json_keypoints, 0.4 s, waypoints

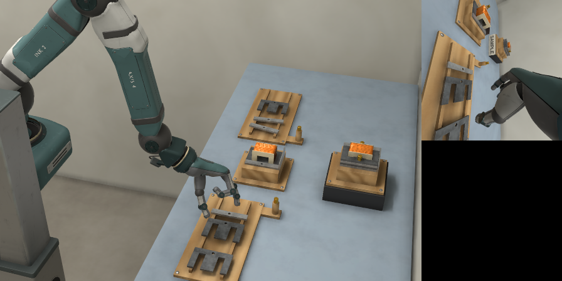R 130 -483 117, -37 -40 -84, 70 -71 4, 44, tips 15 6 125, 15 87 125, 6 43 74. Base. Camera -943 -785 1082, 79 24 -57, 29 -96 0
{"arm": {"points": [173.5, -434.6, 217.7, 107.1, -459.8, 115.8, 152.2, -505.6, 118.1], "thumb": [15.4, 5.9, 124.7], "index": [14.9, 87.2, 125.1], "middle": [6.4, 43.3, 74.2]}, "base": [0.0, 0.0, 0.000]}

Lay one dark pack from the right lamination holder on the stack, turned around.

{"arm": {"points": [197.1, -444.8, 208.5, 109.0, -473.9, 125.9, 163.5, -497.7, 101.2], "index": [14.9, 87.4, 125.1], "middle": [6.4, 43.1, 73.8]}, "base": [-0.1, 0.0, 0.000]}
